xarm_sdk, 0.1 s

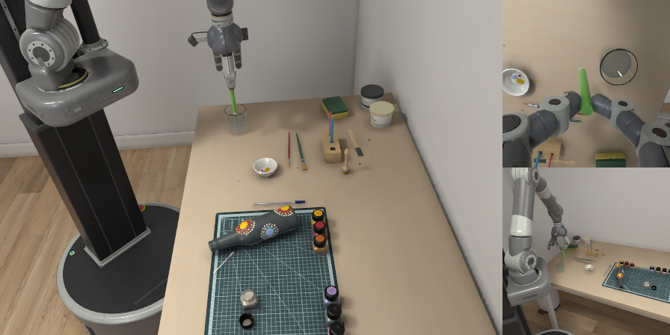R 310 380 231, 0 -1 -100, -78 63 -1, 7, tips 0 -16 176, 30 99 175, 0 14 178, -30 99 175. Camera 1246 -362 893, -59 49 -65, 70 71 -9
arm.set_servo_cartesian([310.5, 379.7, 230.8, -179.7, -0.2, -128.7])
arm.set_gripper_position(38)
arm.move_thumb(0.0, -16.4, 175.7)
arm.move_index(30.3, 98.8, 175.0)
arm.move_middle(0.0, 13.7, 178.1)
arm.move_ring(-30.3, 98.8, 175.0)

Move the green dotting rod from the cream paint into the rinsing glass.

arm.set_servo_cartesian([278.2, 406.7, 226.6, -180.0, 0.2, -126.7])
arm.set_gripper_position(0)
arm.move_thumb(0.0, -8.8, 172.9)
arm.move_index(30.3, 98.4, 175.2)
arm.move_middle(0.0, 2.0, 173.8)
arm.move_ring(-30.3, 98.4, 175.2)
